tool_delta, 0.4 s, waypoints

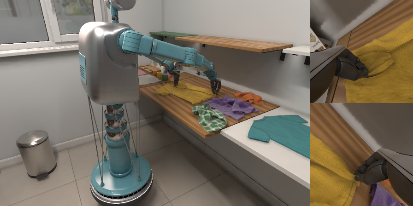R 421 513 1312, 2 100 2, 82 -2 57, 0, tips 14 39 125, 22 49 125, 4 50 125. L 160 516 1503, 0 100 0, -50 0 -86, 0, tips 14 -41 125, 22 -47 125, 4 -49 126. Base. Camera 1328, -1 41 91, 100 2 0

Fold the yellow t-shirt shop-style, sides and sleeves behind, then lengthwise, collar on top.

R500497504502500500500t506540478i496474485m501487493 L500500500t506460478i496522487m502515491 B500500500
